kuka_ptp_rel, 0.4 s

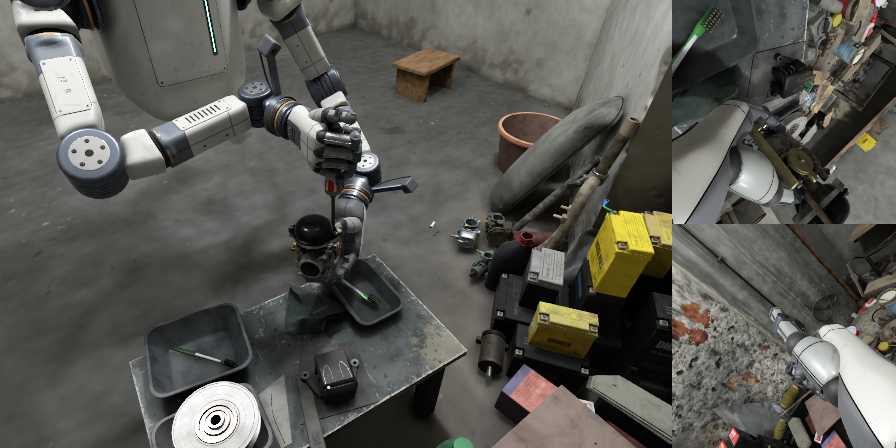R joints 52 10 -87 108 148 81 -9, 470 136 611, 62 78 -7, 78 -62 -2, 0, tips 66 94 80, 22 46 73, 5 45 75, -12 43 74, -30 54 78. L joints -1 27 -20 86 103 -39 77, 441 64 398, 40 -87 29, -34 16 93, 64, tips 14 -13 126, 19 -92 125, 7 -93 125, -14 -89 122, -27 -85 109. Torso joints 158. Camera 901 -217 916, -64 42 -64, 56 83 -2

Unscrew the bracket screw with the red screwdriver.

R: PTP_REL {A1 2.71, A2 5.44, A3 -1.76, A4 2.95, A5 2.47, A6 -9.80, A7 2.09}
L: PTP_REL {A1 1.90, A2 -0.35, A3 0.21, A4 -2.70, A5 1.98, A6 -3.97, A7 -2.79}
L: GRIP(49.6)
